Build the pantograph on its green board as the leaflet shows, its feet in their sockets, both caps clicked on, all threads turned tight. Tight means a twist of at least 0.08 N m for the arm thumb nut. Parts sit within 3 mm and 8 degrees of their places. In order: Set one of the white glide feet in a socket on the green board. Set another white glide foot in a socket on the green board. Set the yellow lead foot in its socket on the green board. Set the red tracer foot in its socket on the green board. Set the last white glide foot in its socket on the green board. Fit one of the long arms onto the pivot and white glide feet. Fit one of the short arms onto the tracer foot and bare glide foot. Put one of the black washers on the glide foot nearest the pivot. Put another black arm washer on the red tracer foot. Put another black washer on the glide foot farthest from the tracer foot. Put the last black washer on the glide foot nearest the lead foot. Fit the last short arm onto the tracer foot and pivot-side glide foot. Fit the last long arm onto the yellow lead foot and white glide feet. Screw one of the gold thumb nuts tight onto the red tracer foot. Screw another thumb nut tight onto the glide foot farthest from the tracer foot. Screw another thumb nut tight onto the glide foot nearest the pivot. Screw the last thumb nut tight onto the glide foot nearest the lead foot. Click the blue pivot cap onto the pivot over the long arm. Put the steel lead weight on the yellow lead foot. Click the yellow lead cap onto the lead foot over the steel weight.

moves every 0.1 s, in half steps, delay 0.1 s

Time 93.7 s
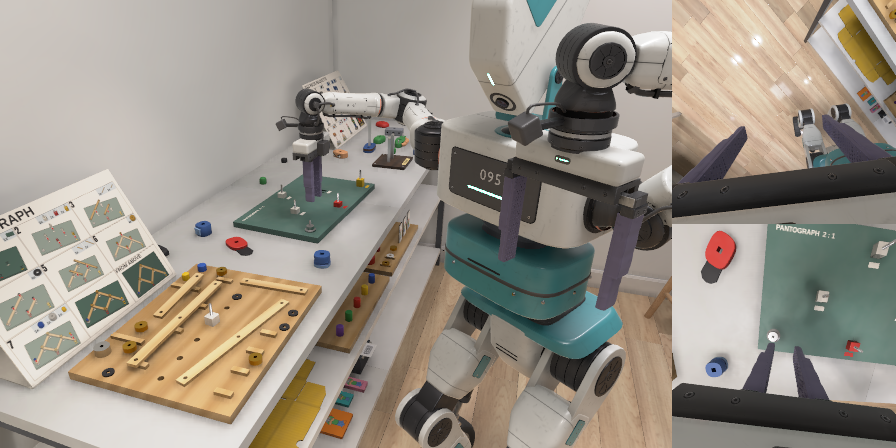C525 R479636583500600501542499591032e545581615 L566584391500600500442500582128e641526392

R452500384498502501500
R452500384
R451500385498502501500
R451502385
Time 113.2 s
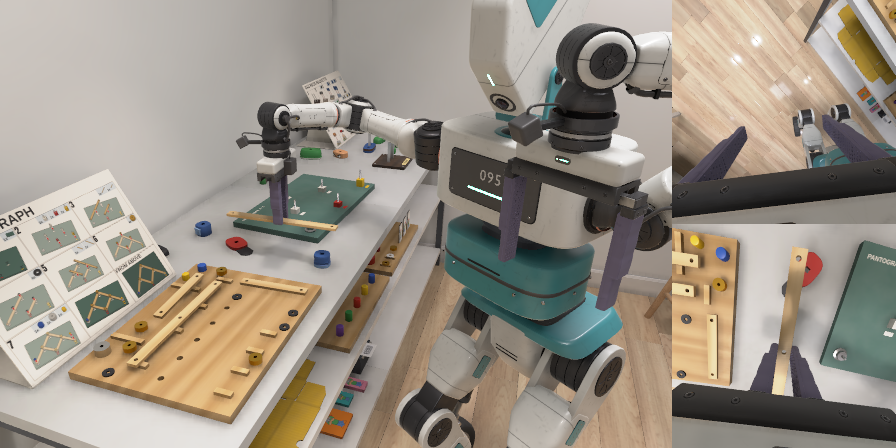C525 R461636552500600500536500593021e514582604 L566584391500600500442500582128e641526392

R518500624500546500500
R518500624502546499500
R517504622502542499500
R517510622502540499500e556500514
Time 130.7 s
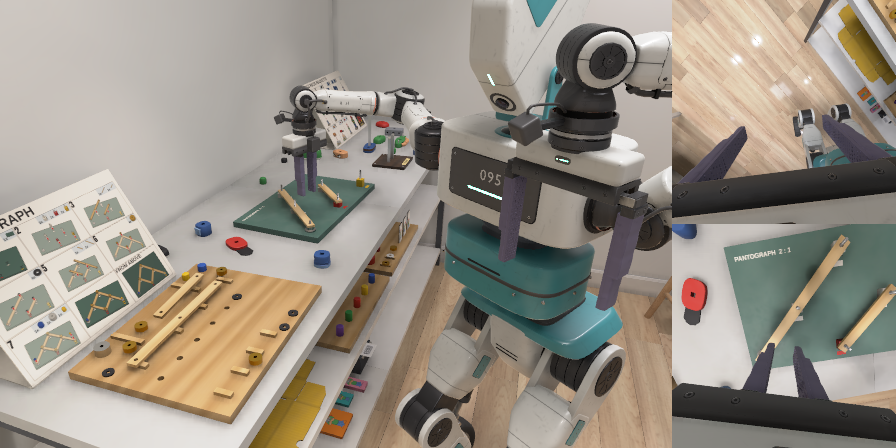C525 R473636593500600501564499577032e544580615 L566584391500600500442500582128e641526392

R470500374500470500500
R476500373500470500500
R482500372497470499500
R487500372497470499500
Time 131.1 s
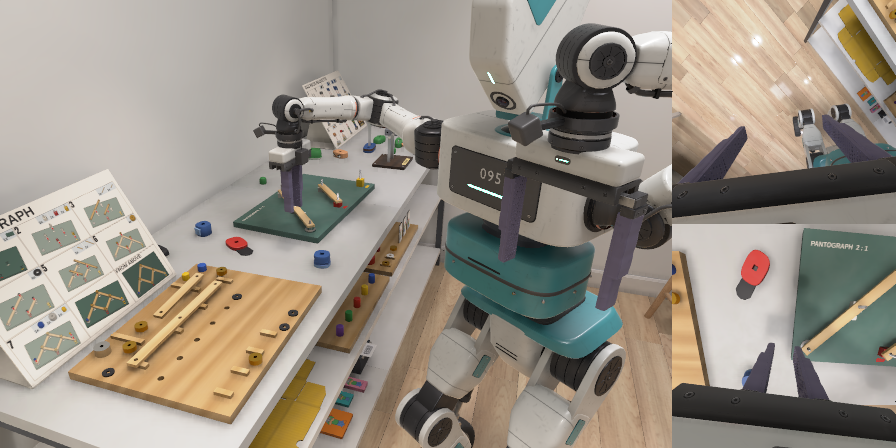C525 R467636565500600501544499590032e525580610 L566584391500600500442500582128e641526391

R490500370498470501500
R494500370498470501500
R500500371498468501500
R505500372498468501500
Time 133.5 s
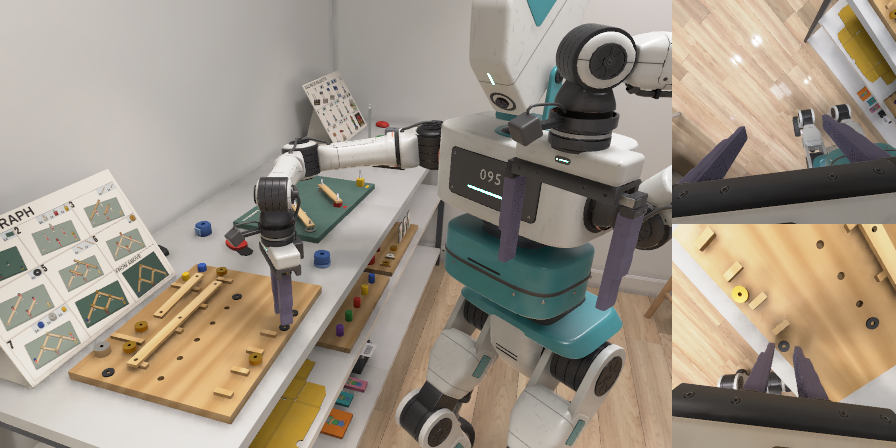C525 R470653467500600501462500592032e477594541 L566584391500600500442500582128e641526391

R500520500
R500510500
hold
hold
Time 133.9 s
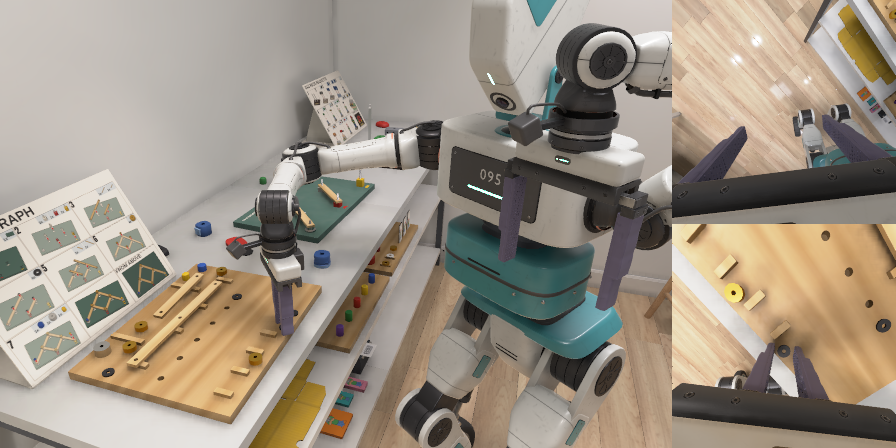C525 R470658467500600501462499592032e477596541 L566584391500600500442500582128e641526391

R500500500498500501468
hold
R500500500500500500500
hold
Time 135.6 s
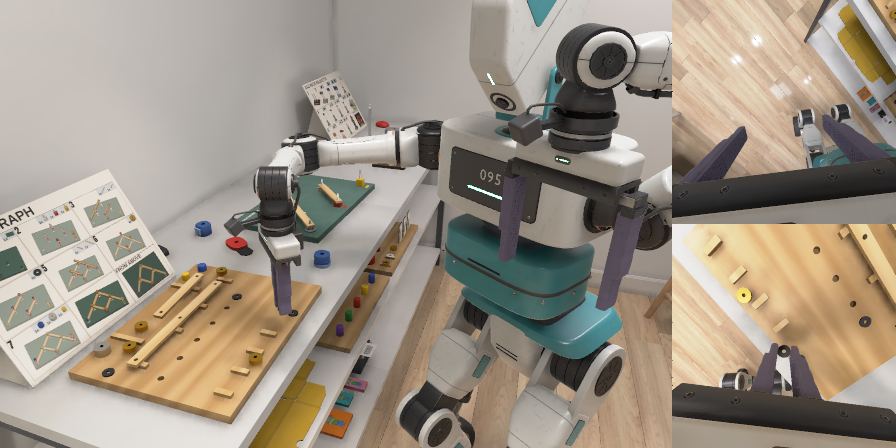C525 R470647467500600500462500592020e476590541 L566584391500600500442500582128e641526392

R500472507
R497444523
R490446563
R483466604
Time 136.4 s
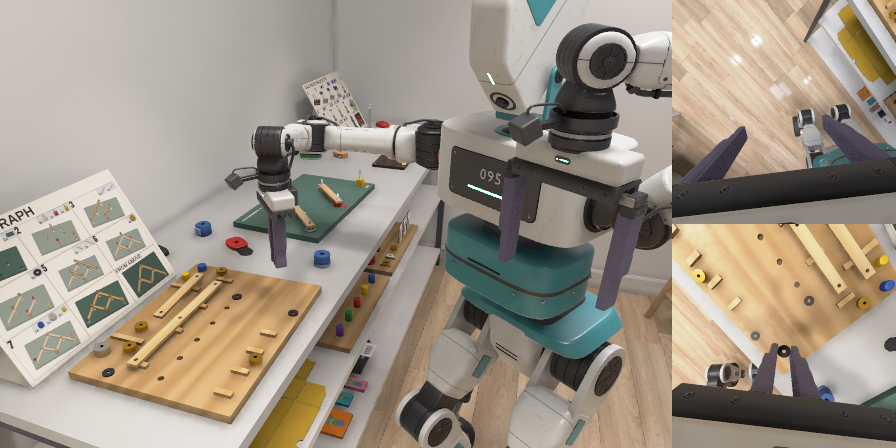C525 R465636498499600499462500592020e482586566 L566584391500600500442500582128e641526391

R484502629
R485500631
R489500630
R494500630
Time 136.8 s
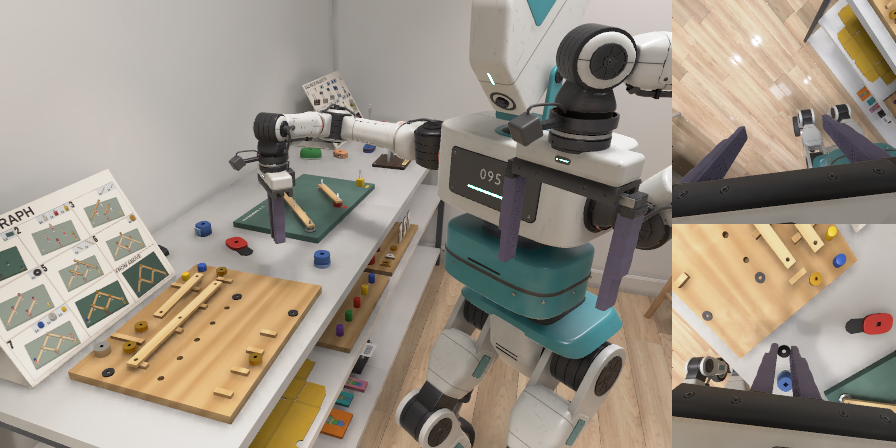C525 R462636527500600499462500592020e495585589 L566584391500600500442500582128e641526391

R496500629
R498500630e579492558
R503500630
R507500629
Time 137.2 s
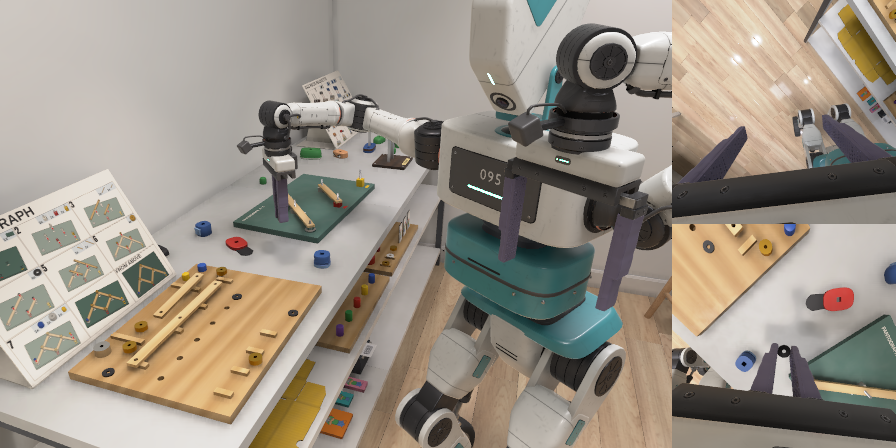C525 R461636555500600499462500592020e514582604 L566584391500600500442500582128e641526391

R513500631
R514500630
R514502630e561496518
R513508628e554498513
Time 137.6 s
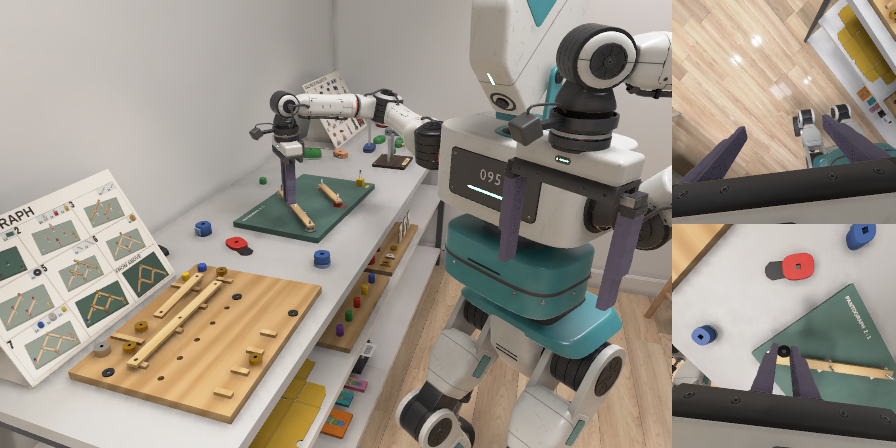C525 R464636584500600499462501592020e531580612 L566584391500600500442500582128e641526391

R512520622e540502509
R510532610
R505534578
R503530546
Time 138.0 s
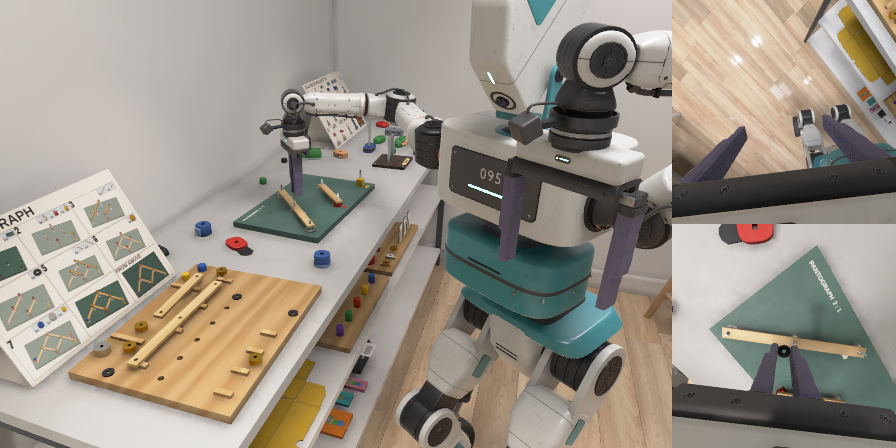C525 R467642609500600499462501592020e541580614 L566584391500600500442500582128e641526391

R500518521
hold
hold
hold
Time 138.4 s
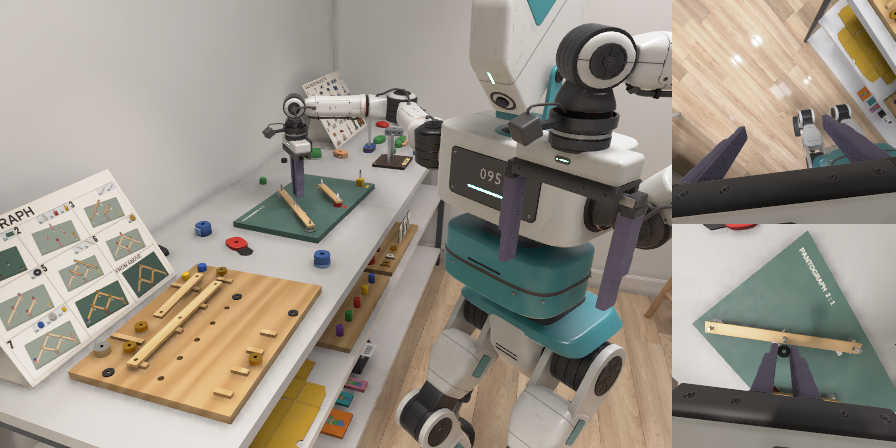C525 R467645613500600500462500592020e542580615 L566584391500600500442500582128e641526391

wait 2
R496502498
R491504496
R491506496
R491506496
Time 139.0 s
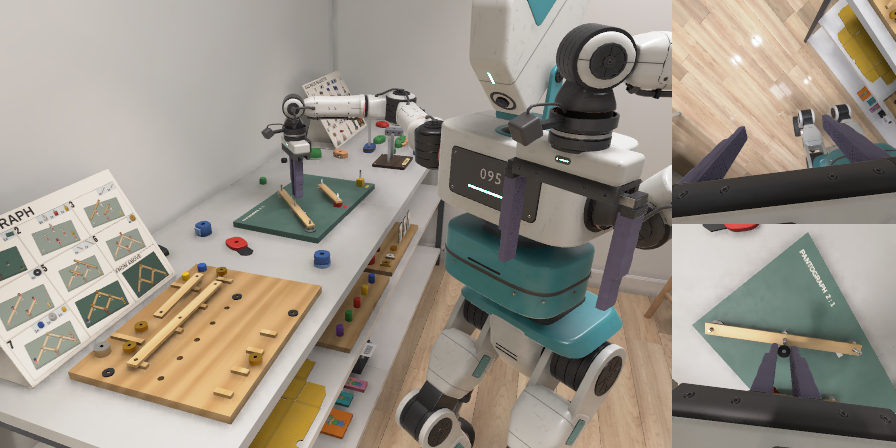C525 R466645613500600500462500592020e541580614 L566584391500600500442500582128e641526391

R491506496
R494506497
R495506499
R497506499
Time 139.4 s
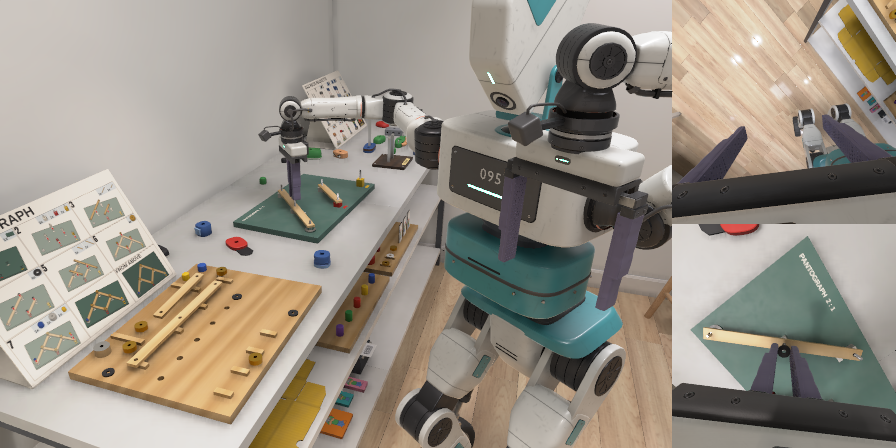C525 R464647612500600500462500592020e539580614 L566584391500600500442500582128e641526391

R499510498
R500512500
R500510500
R500510500
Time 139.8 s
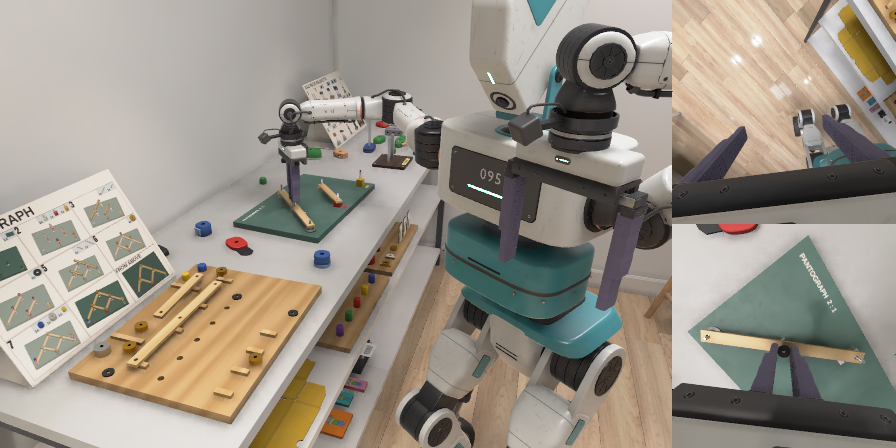C525 R464649612500600500462500592020e539580614 L566584391500600500442500582128e641526391

R500512500
R500512500
R500510500
R500510500
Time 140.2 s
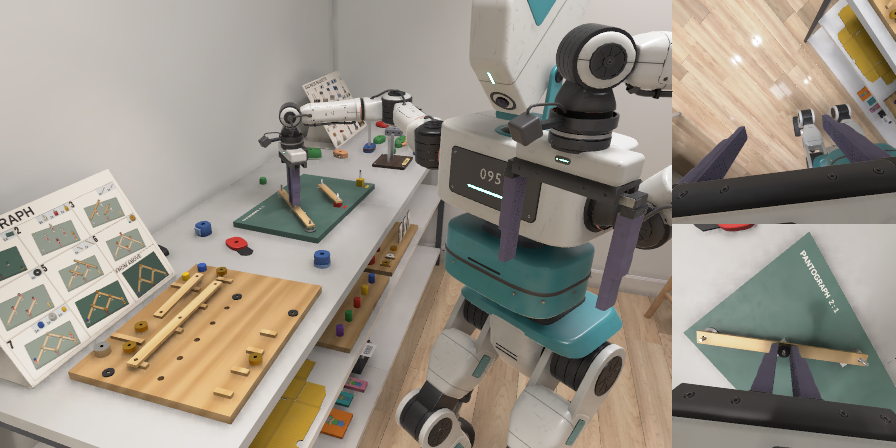C525 R464651612500600500462500592020e539580614 L566584391500600500442500582128e641526391

R500510500
R500508500
hold
hold
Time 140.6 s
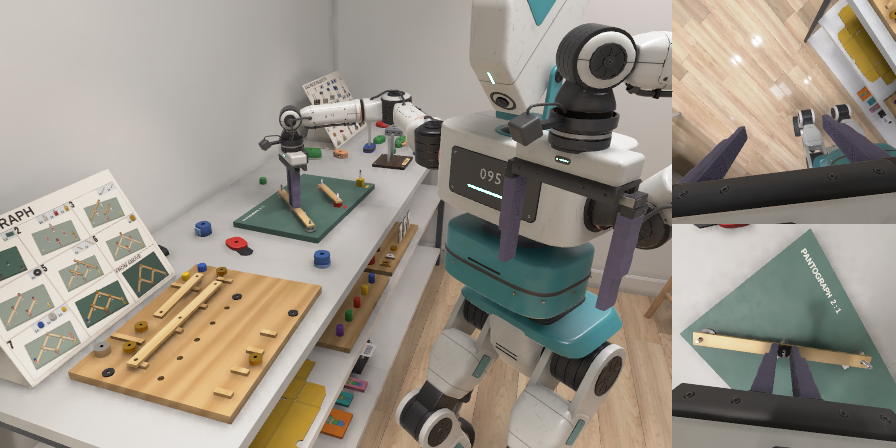C525 R464653612500600500462500592020e539581614 L566584391500600500442500582128e641526391

R500502500500500500512
hold
hold
hold
R502494499e503506501
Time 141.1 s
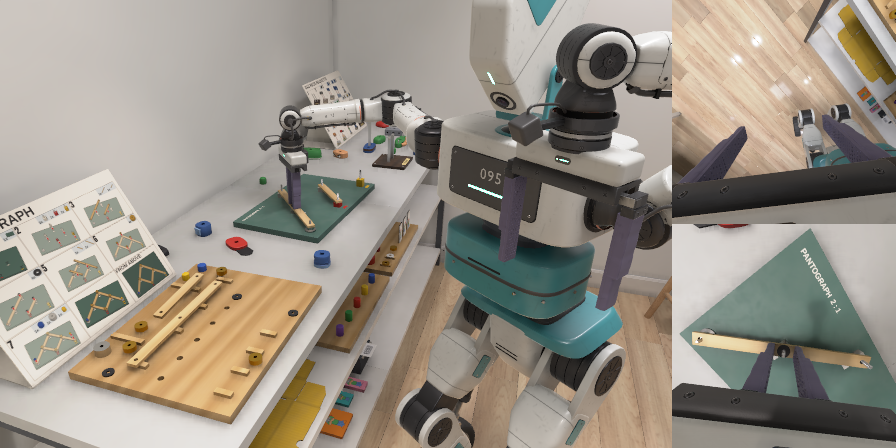C525 R464653612500600500462500592032e539581614 L566584391500600500442500582128e641526391

R500470500e500502500
R498444492e497496499
R497426467e495494499
R496426436e482498497
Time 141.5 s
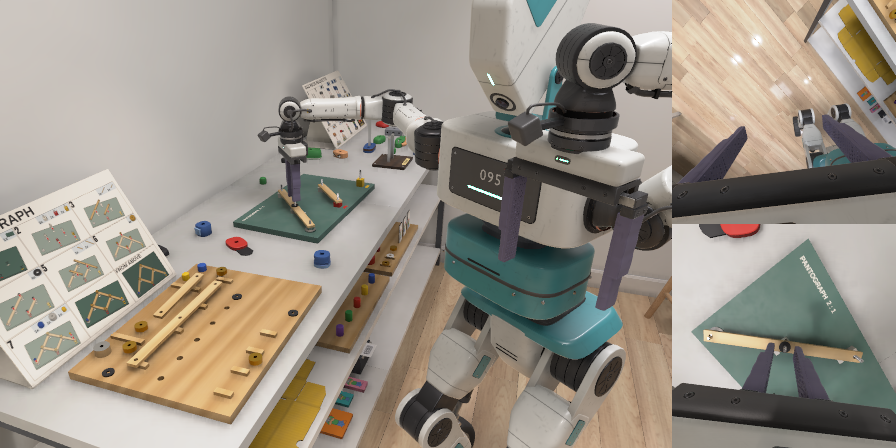C525 R464645610500600500462500592032e539581614 L566584391500600500442500582128e641526392

R494456404
R492486382
R492500373
R491500372
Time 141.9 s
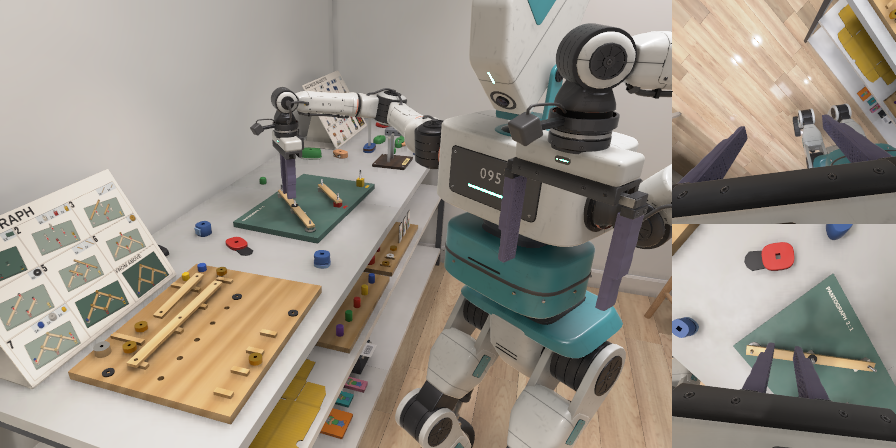C525 R462636589499600501462499592032e534580613 L566584391500600500442500582128e641525391

R493500371e436510477
R495500371e430514471
R501500373
R505500372
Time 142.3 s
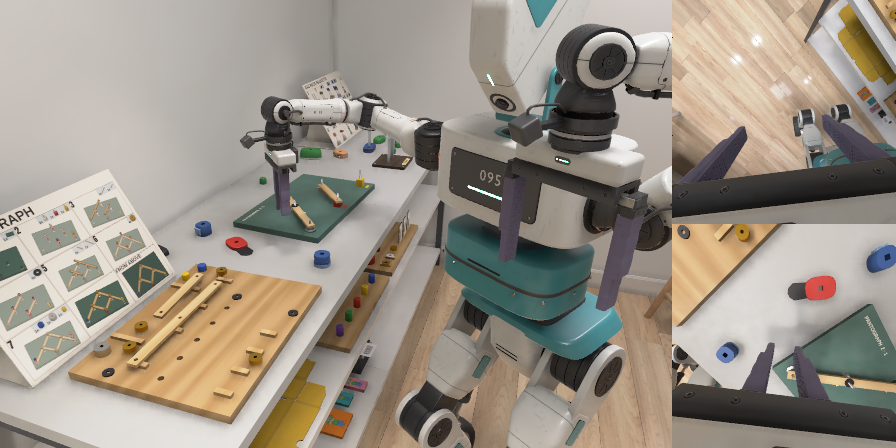C525 R461636560500600501462499592032e520582608 L566584391500600500442500582128e641526392

R510502372
R511500374
R515500374
R520500373e425508425
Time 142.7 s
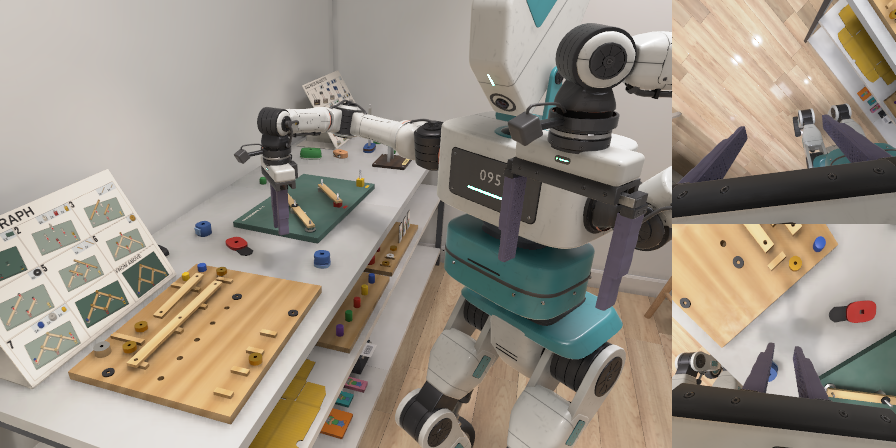C525 R463636532500600501462499592032e503584597 L566584391500600500442500582128e641526392

R525500375e430504418
R528502376e436506408
R528508376e442508402
R524516378e450506397
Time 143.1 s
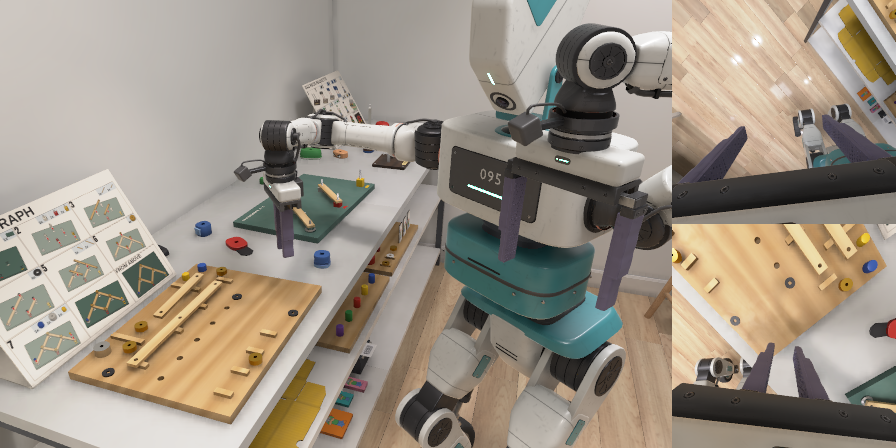C525 R469637505500600501462499592032e487586578 L566584391500600500442500582128e641526392

R522530389
R518542407
R510542437
R505534465
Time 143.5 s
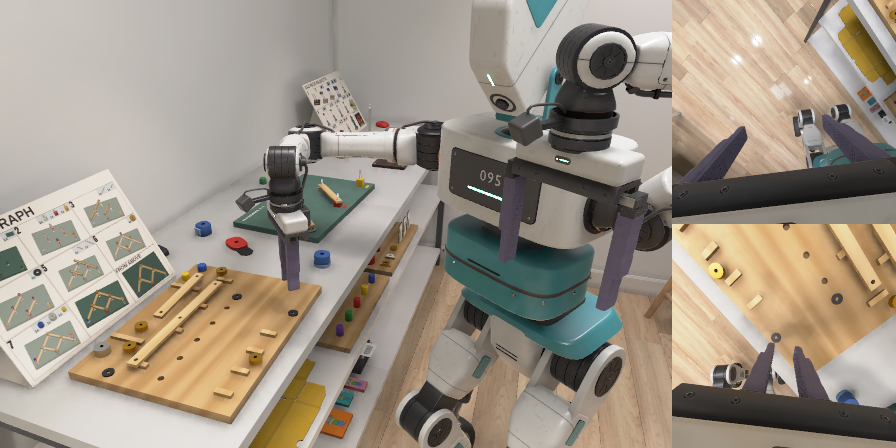C525 R473644482500600501462499592032e478588557 L566584391500600500442500582128e641526392

R501518486
hold
hold
hold
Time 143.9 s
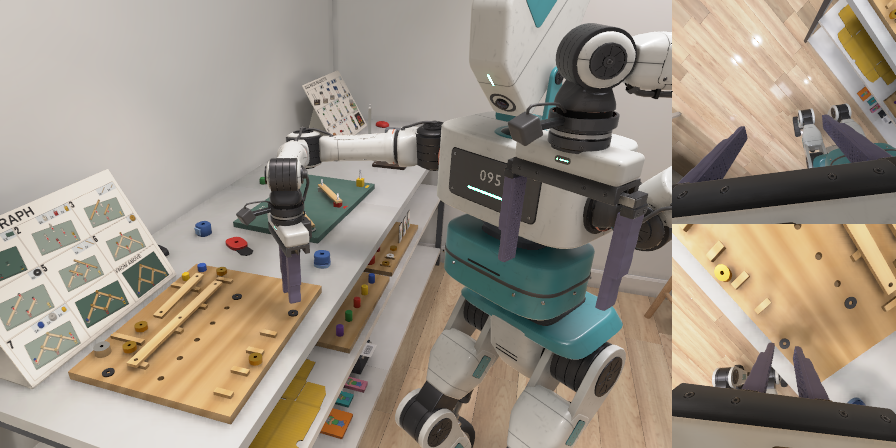C525 R473647479500600500462500592032e478590553 L566584391500600500442500582128e641526392

hold
R501516502
R501534502
R499544503
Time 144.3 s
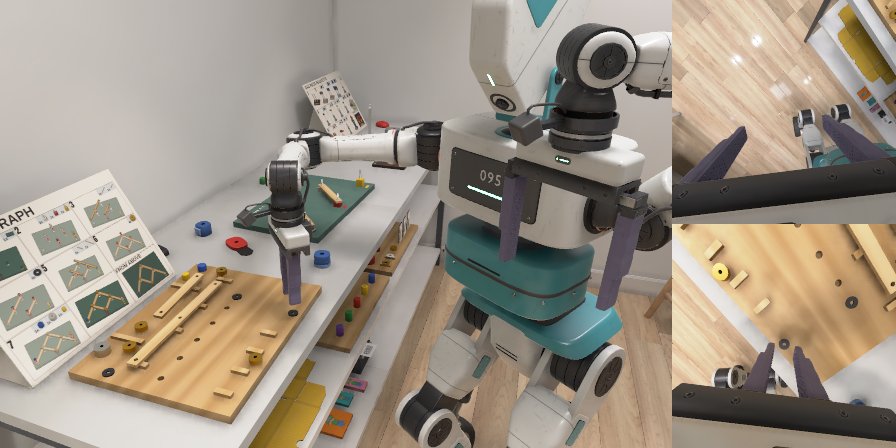C525 R473650479500600500462500592032e478591553 L566584391500600500442500582128e641526392

R499544503
R500534500
R500520500
R499510498
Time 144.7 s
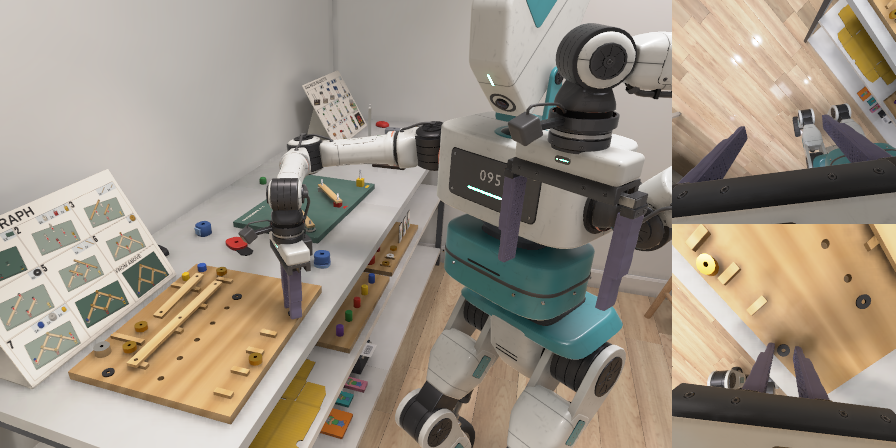C525 R473658479500600500462500592032e478594554 L566584391500600500442500582128e641526392

hold
hold
R500500500500500500468
hold
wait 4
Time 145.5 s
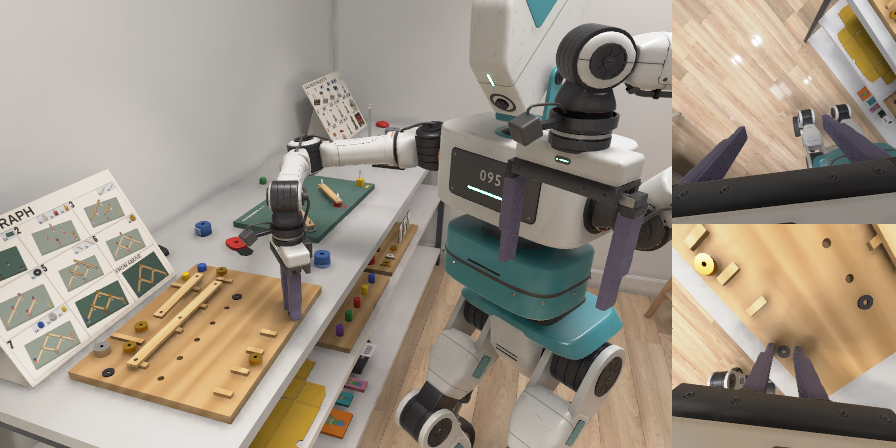C525 R473658479500600500462500592027e478595554 L566584391500600500442500582128e641526392

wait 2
R500498500
R500488500
R500476500
R500462500
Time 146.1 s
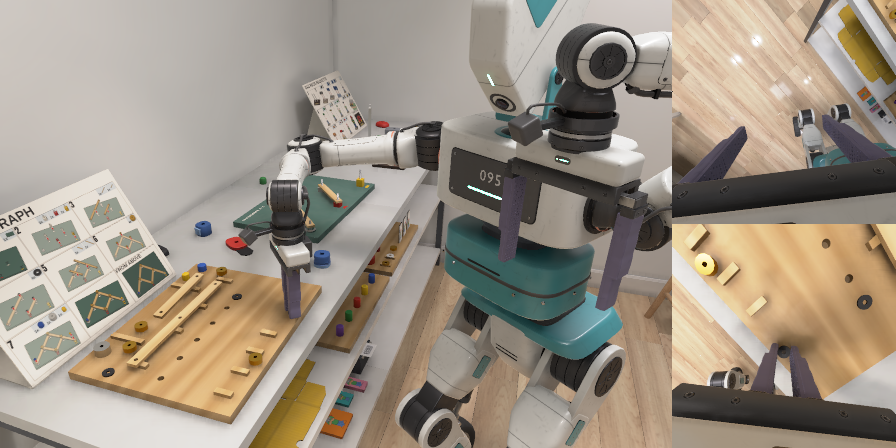C525 R473657479500600500462500592020e478594554 L566584391500600500442500582128e641526392

R500454500
R502460499
R500472500
R500486500
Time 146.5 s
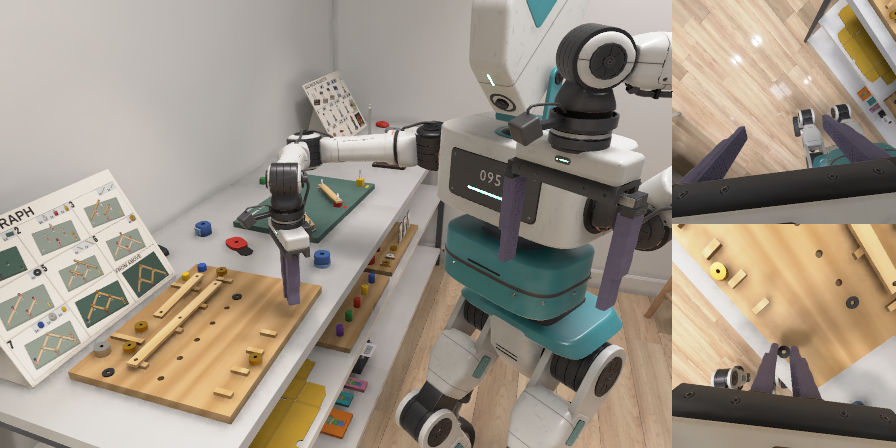C525 R473649479500600500462500592020e478591554 L566584391500600500442500582128e641526392

hold
hold
R500474507
R496448521
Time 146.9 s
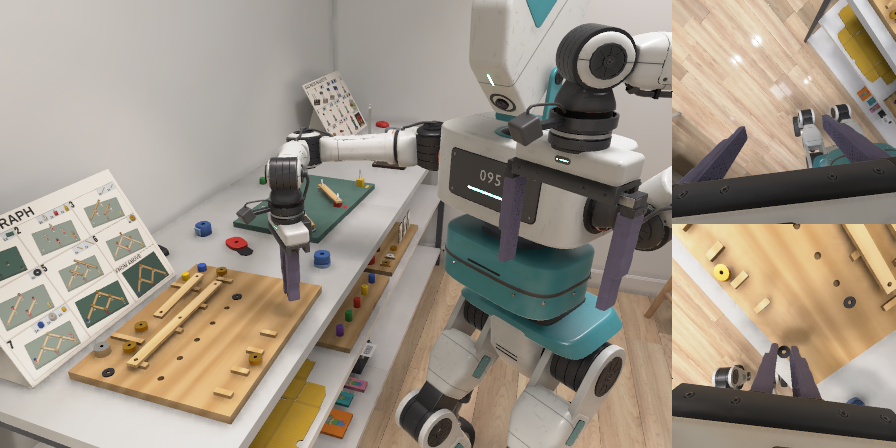C525 R473647479500600500462500592020e478591554 L566584391500600500442500582128e641526392

R490448559
R484464597
R482482618
R481494624
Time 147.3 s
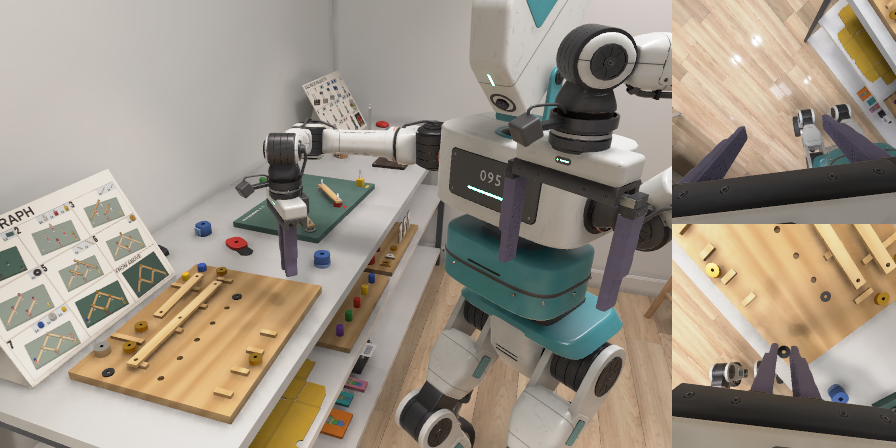C525 R471637492499600500462500592020e481587565 L566584391500600500442500582128e641526392

R480500622
R480500622
R484500625
R489500626
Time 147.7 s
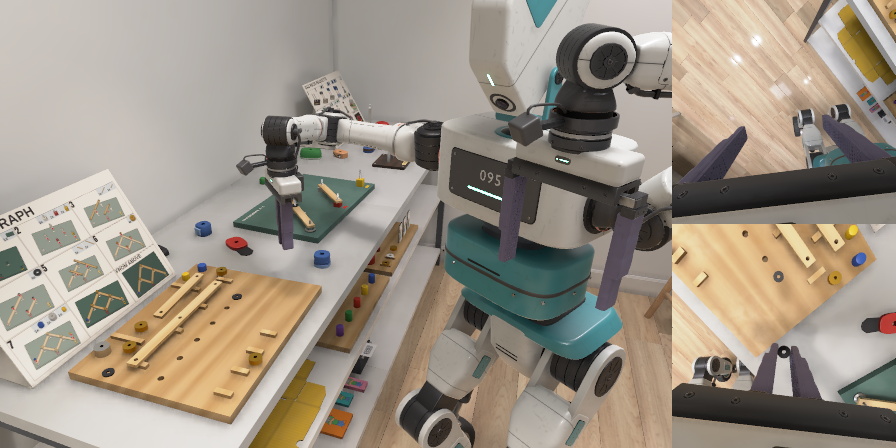C525 R467636519500600499462500592020e494586587 L566584391500600500442500582128e641526392

R495500625502500499500
R503502623
R511500625
R519500623e595492549
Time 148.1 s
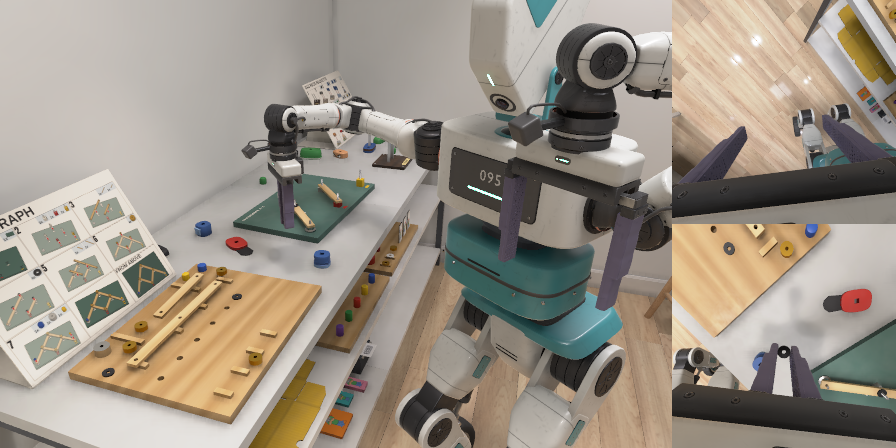C525 R466636546500600500462500592020e513582604 L566584391500600500442500582128e641526392

R530500621
R536500620
R546500617
R553500613e599502517
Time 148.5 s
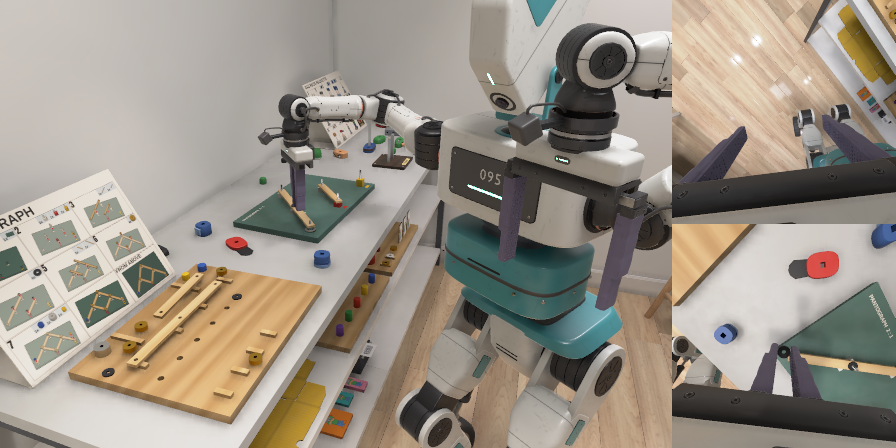C525 R472636573500600500462500592020e535580613 L566584391500600500442500582128e641526392

R560500609e597506509
R563500607e593504502
R563502607e588500496
R561508606e574504492
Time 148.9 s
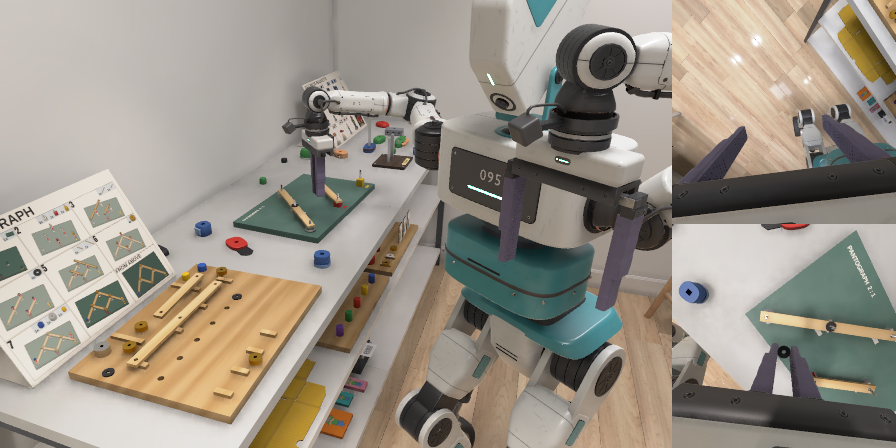C525 R485636597500600499462500592020e557581615 L566584391500600500442500582128e641526392

R554522603e560510491
R544532593
R530534568
R517528541
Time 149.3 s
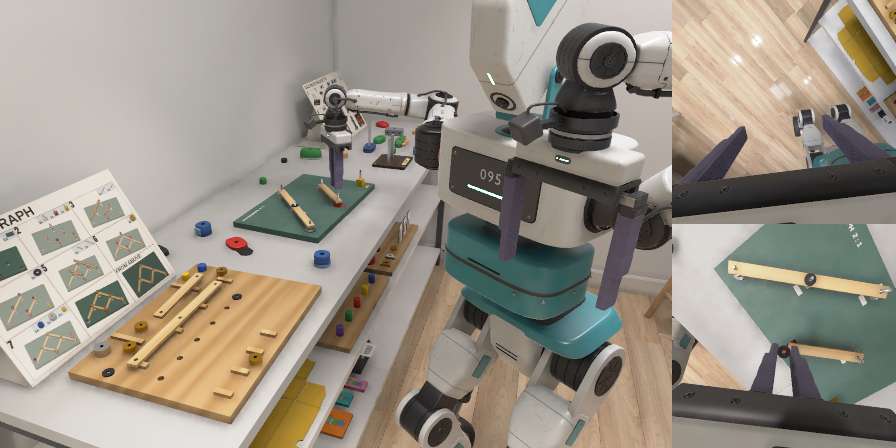C525 R497641620500600499462501592020e571582614 L566584391500600500442500582128e641526391

R505516518
R500506504
hold
hold
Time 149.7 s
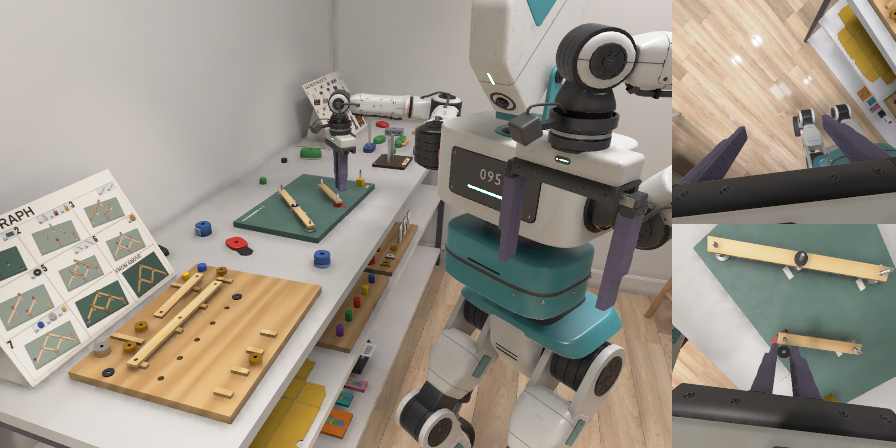C525 R499645625500600500462500592020e573583613 L566584391500600500442500582128e641526391

hold
R496502498
R493504495
R490506494
R490506494
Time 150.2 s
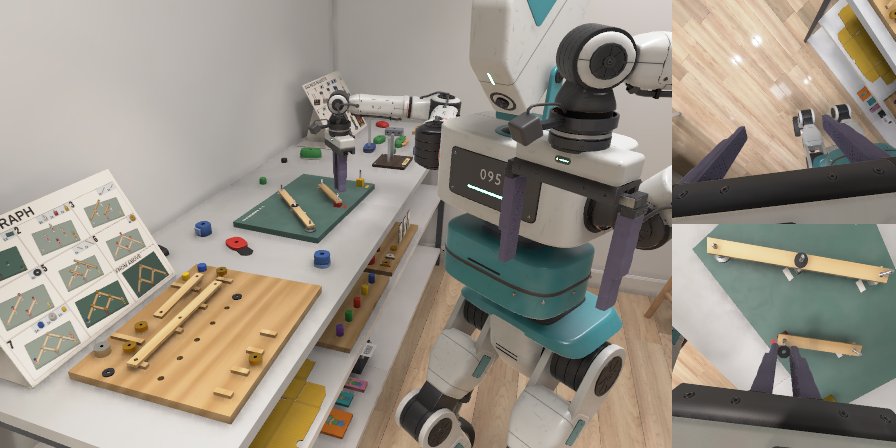C525 R498645625500600500462500592020e572583613 L566584391500600500442500582128e641526391

R491504496
R494504497
R497506499
R499508498
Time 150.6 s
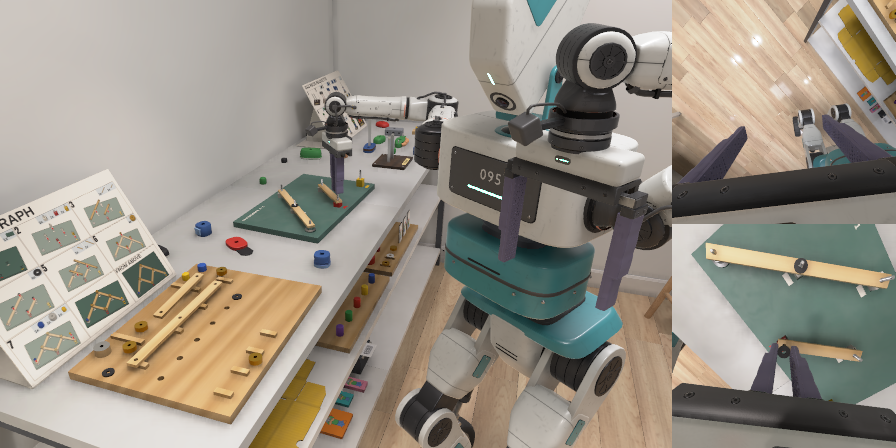C525 R496646624500600500462500592020e570583614 L566584391500600500442500582128e641526391

R500510500
R500512500
R500512500
R500510500e502514499
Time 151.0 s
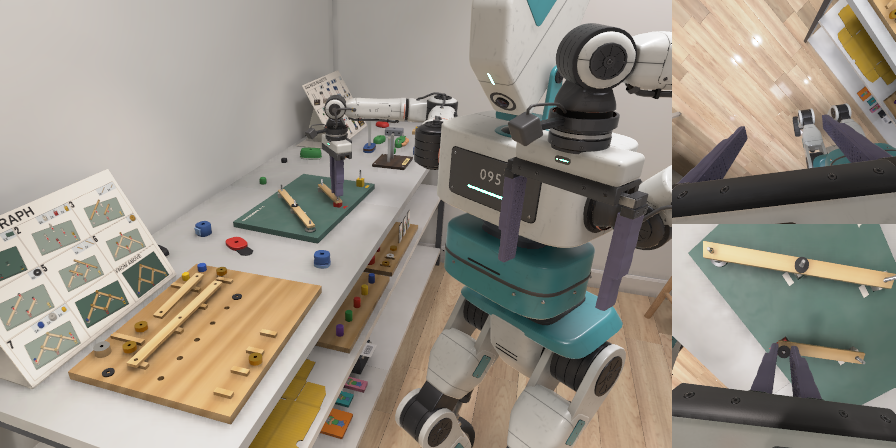C525 R496649623500600500462500592020e570584614 L566584391500600500442500582128e641526391

R500510500e502510499
R500512500e500504500
R500512500
R500512500
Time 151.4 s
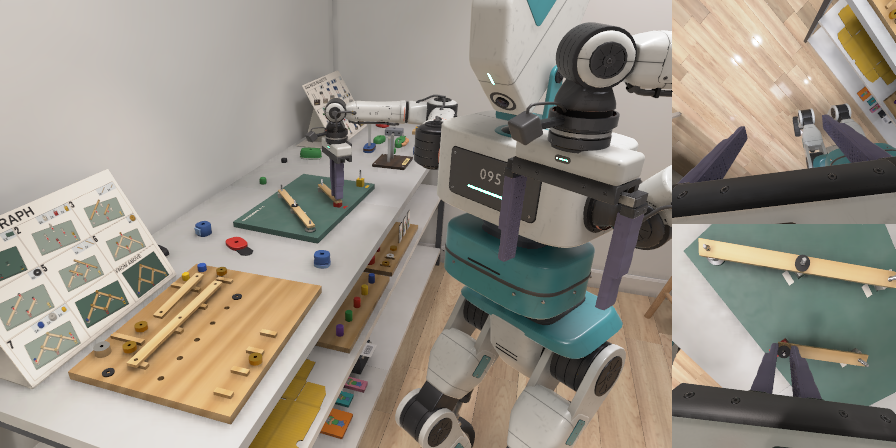C525 R496651623500600500462500592020e570585614 L566584391500600500442500582128e641526392

R500510500
hold
hold
R500502500500500500512
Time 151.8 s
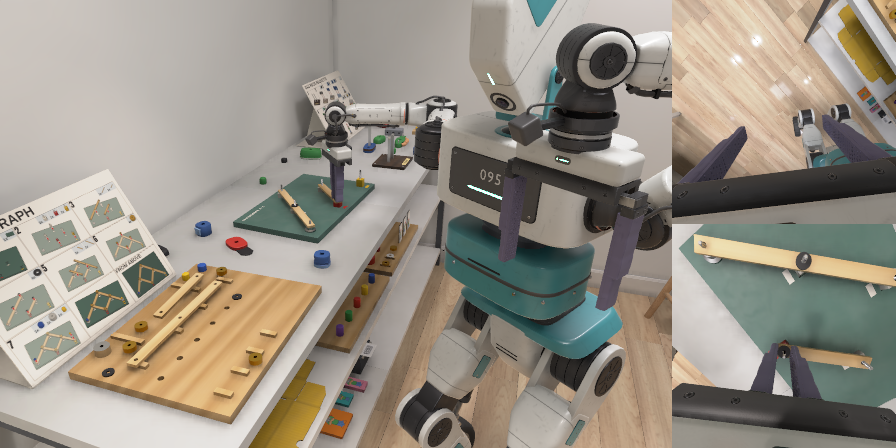C525 R496653623500600500462500592020e570586614 L566584391500600500442500582128e641526392

hold
hold
hold
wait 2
R500498500
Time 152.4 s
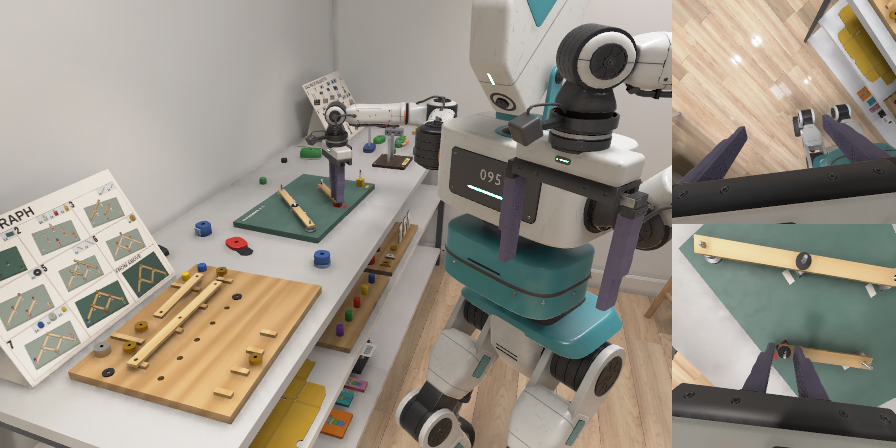C525 R496653623500600500462500592032e571586614 L566584391500600500442500582128e641526392

R500482500
R500460500
R500442500
R500434500e496482500
